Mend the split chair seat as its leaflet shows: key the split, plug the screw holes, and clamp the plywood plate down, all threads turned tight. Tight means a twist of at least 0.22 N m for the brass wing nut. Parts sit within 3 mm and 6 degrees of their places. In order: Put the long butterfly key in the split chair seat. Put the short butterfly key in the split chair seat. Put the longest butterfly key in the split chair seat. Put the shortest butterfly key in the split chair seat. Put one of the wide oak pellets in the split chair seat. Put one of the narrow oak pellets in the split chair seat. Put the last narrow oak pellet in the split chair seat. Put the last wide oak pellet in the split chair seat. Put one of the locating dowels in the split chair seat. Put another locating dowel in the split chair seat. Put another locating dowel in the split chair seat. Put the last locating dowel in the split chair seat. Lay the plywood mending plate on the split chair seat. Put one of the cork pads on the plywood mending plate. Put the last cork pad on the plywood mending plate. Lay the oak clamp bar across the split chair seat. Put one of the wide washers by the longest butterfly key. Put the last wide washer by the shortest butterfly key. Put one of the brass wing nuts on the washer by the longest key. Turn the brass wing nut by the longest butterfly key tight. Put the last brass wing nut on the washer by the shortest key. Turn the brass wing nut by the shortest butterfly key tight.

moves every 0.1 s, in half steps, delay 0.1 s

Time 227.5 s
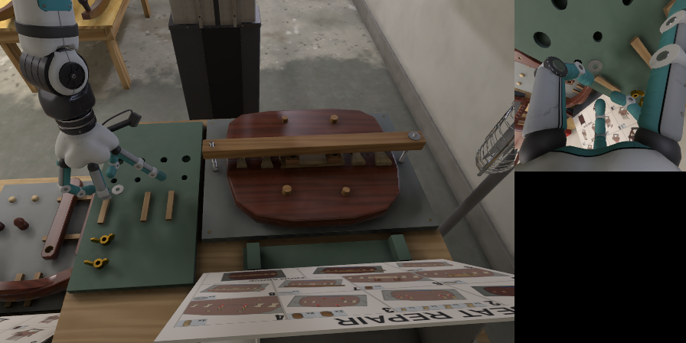C553 R425637342498599485491484402036t500471634i611464631m514520632r486520632l388464630e443486397

R506500511510430503500t500507497i497501502m498496498r502496498l505502505
R507502512510430503500i494501505l507503506
R506502511508432504500t500498501i502499498m501501501r500501501l498500498
R506504511506438505500t500497502i508497492
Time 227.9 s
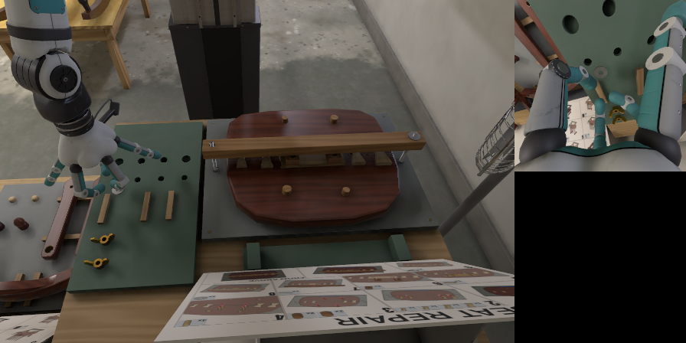C553 R426638345503600493542492410026t500479630i605466636m513517631r487517631l392465633e442487397

R504506509506450505500i508498493
R503508508505460504500i507498494
R504510505502468503500i504499496r499501500
R502510503502478503500
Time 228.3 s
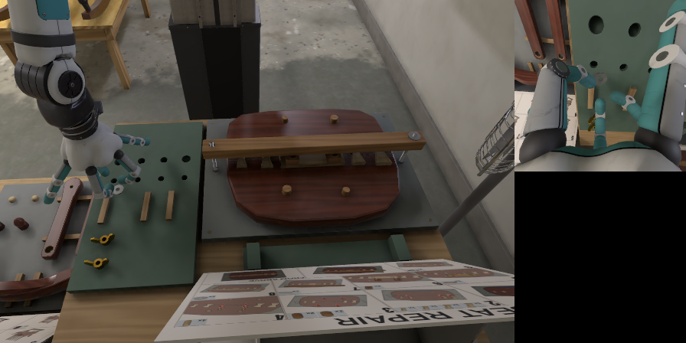C553 R427639346501600498574498433031t500476632i611464631m514519632r487519632l387464629e443488395

R502506503501488502500
hold
R500500503
hold
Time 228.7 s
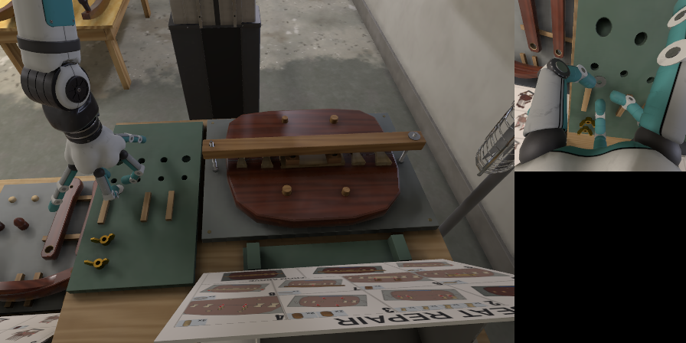C553 R427641347500600499581499441032t500476632i613464629m514519632r486520632l387464629e444490394

hold
R498504501500494500500
R498512501501486502500
R498518501501482502500
R500522500500484500500
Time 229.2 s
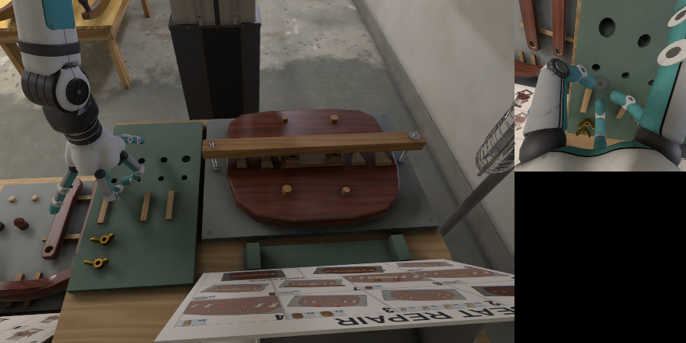C553 R427643347500600500584500445032t500476632i613464629m514519632r486520632l387464629e444491394

R498520501500490500500
R500514503
R500506503
R501502502
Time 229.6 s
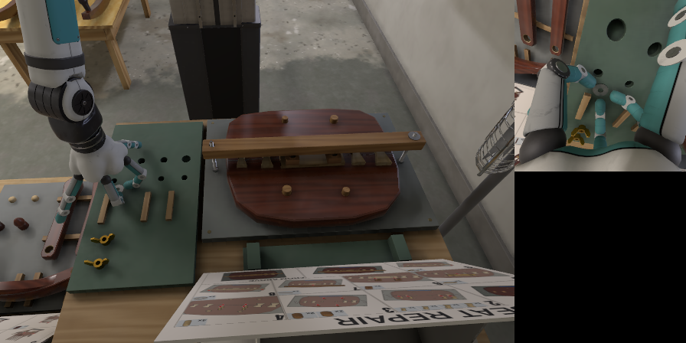C553 R427647346500600500588500452032t500476632i613464629m514519632r486520632l387464629e443495392

hold
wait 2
Rt500504500m498497500r502497500
Rt500505500m497497500r503496500
Rt500505500m497496500r503496500
